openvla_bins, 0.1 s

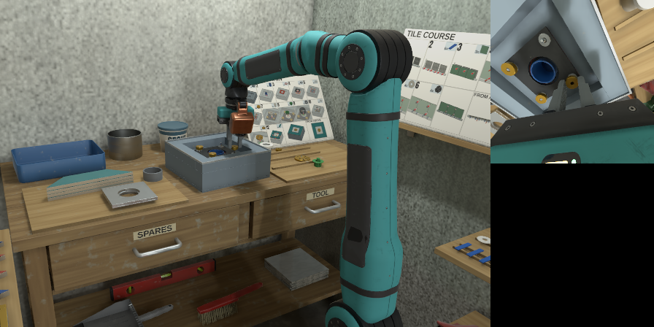R -34 -64 1398, -4 94 34, 97 -5 24, 22. Camera 517, 3 -94 -34

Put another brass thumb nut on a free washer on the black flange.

128 129 128 128 128 128 31
